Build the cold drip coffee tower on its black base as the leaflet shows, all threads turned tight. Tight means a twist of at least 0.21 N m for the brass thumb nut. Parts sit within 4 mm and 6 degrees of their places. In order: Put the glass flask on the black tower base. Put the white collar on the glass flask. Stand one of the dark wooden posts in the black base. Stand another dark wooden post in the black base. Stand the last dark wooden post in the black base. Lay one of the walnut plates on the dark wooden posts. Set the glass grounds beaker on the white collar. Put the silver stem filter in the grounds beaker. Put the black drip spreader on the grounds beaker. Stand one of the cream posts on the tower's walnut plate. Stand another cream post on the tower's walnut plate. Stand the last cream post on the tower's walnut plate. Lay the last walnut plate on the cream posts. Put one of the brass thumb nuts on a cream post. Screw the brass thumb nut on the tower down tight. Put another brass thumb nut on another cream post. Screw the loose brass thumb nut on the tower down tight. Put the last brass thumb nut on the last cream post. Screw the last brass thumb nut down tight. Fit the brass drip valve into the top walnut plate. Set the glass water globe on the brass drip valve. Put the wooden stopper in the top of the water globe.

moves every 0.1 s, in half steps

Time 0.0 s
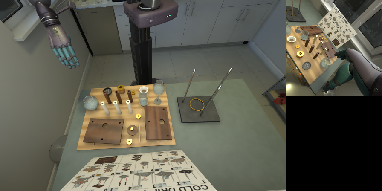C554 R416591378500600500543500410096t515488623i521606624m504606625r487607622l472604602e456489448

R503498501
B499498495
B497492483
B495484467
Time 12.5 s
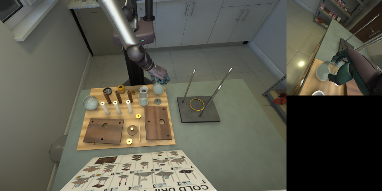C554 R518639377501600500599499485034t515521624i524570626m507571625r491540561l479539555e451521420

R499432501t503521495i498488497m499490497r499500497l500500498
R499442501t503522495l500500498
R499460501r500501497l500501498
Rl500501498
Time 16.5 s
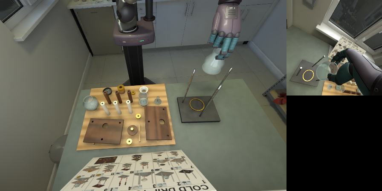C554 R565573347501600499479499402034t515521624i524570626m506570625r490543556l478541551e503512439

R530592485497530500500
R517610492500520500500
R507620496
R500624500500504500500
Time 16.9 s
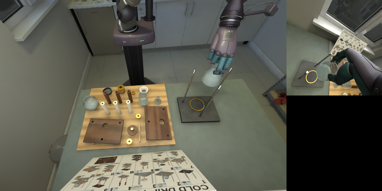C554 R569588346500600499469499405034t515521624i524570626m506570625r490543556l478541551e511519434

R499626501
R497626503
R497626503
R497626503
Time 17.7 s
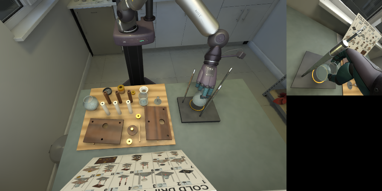C554 R569630345500600499469499405034t514521624i524570626m506570625r490543556l478541551e521531428

R497562503e518532485
R497534503e511520492
hold
hold
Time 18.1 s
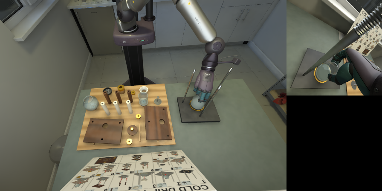C554 R569636346500600499469499405034t514521624i524570626m506570625r490543556l478541551e523535427

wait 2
R499500501t503522494m500490496
R499504501
R499508501
R499510501
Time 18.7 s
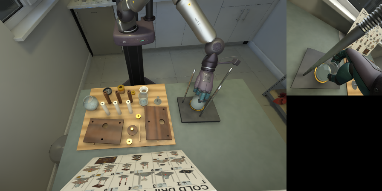C554 R569637346500600499469499405034t515521624i524570626m506570625r490543556l478541551e524535426

R499510501
R499508501
hold
hold
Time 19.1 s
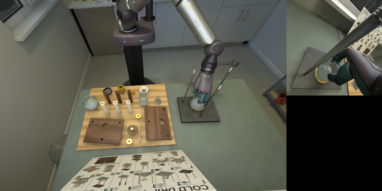C554 R569639345500600499469499405034t515521624i524570626m506570625r490543556l478541551e525536426

hold
R497498503
hold
hold
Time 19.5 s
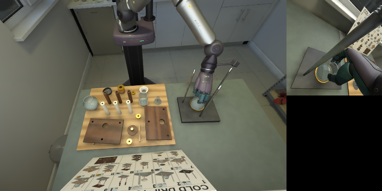C554 R569639346500600499469499405034t515521624i524570626m506570625r490543556l478541551e525536426

hold
R499498501t501517497i499491498m500493498
Rt500506499i499497499m500498499
Rt500499500i500501500m500501500
Rt500497500i500503500m500503500
Rt500495500i500505500m500505500
Rt500491500i500512500m500510500r500500503l500500503
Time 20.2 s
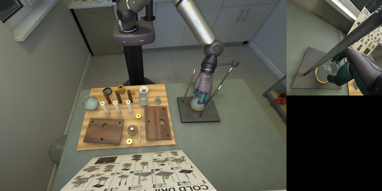C554 R569639345500600499469499405041t515517624i524573626m506573625r490543556l478541551e525536426

Rt500494500i500509500m500508500r500499504l500499503
Rt500498500r500498507l501498506
Ri500500499
Rr500500503l500500503
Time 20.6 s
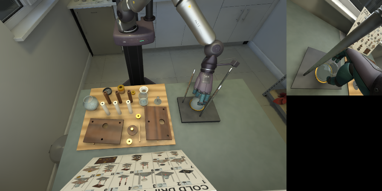C554 R569639345500600499469499405054t515512624i524581625m506581625r490541563l479539557e525536426

Rr500500502l500500502
R497496503r500500502l500500502
R497492503
R497470503
R497444503
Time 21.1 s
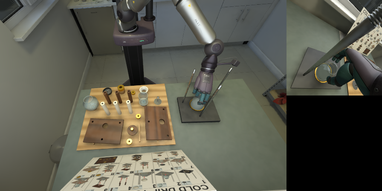C554 R569637346500600499469499405054t515512624i524581625m506581625r490541565l478539559e524536426

R499406501
R497378503
R494358503
R489350506500502500500
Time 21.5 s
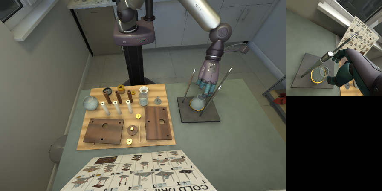C554 R569619345500600499469499405054t515512624i524581625m506581625r490541565l478539559e519528430

R480350511500504500500
R467354515500506500500
R443368525500512500500e442440538
R416390535500516500500
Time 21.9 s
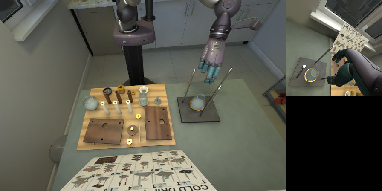C554 R563597348501600498465499406054t515512624i524581625m506581625r490541565l478539559e512519435

R391434546501522501500
R375476553501524501500
R368518555501526501500
R370546553501526499500
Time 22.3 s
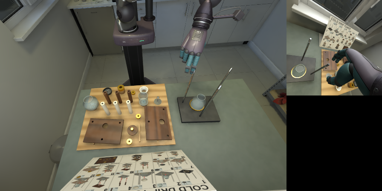C554 R544593356500600499453499412054t515512624i524581625m506581625r490541565l478539559e501509444

R374566552501526499500
R378578550500524500500
R382584549501524501500
R382586549501524501500
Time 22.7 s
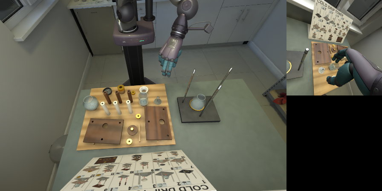C554 R525605363500600499442499419054t515512624i524581625m506581625r490541565l478539559e496505448

R385586549501524501500
R382588549500524500500
R385590549500522500500
R390594548500522500500
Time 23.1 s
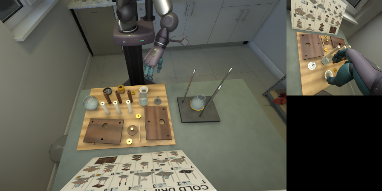C554 R510618369500600499433499426054t515512624i524581625m506581625r490541565l478539559e495505449

R402604541503518500500
R419614535503516500500
R445618524
R467612515500506500500e567556437
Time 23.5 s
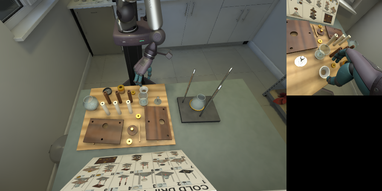C554 R495637375500600500426500433054t515512624i524581625m506581625r490541565l478539559e501510443

R483590508e560552449
R491564506e545542463
R496536504e528526480
Re513514490
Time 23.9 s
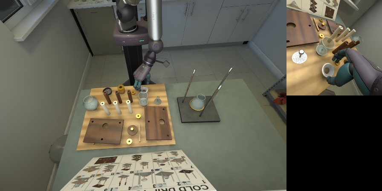C554 R494648376500600500426500433054t515512624i524581625m506581625r490541565l478539559e509517436

hold
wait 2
R499508501t500494500i500506500m500506500
R499516501t500493500i500507500m500507500
R499524501
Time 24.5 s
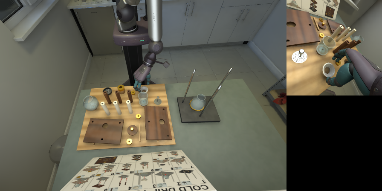C554 R494649376500600500425500433063t515508625i524586625m506586625r490541565l478539559e511518435

R499526501
R499526501
R499526501
R499524501
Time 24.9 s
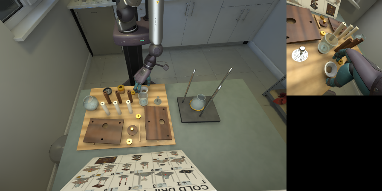C554 R494654376500600500426500433067t515505625i524588625m506588625r490541565l478539559e514521433

R499522501
hold
R497508503
hold
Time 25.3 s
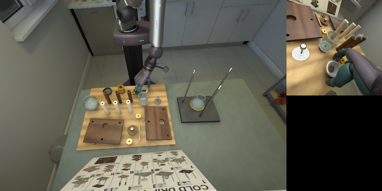C554 R494656376500600500426500433067t515505625i524588625m506588625r490541565l478539559e517524432

hold
hold
R499498501
Rt500505500i500493500m500495500
hold
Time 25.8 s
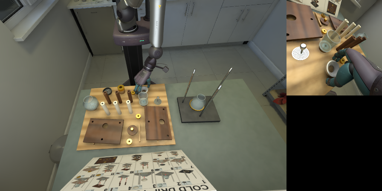C554 R494657376500600500426500433062t515508625i524584625m506586625r490541565l478539559e517524432

Rt500505500i500494500m500495500
Rt500504500i500495500m500495500
Rt500504500i500495500m500495500
Rt500504500i500495500m500495500
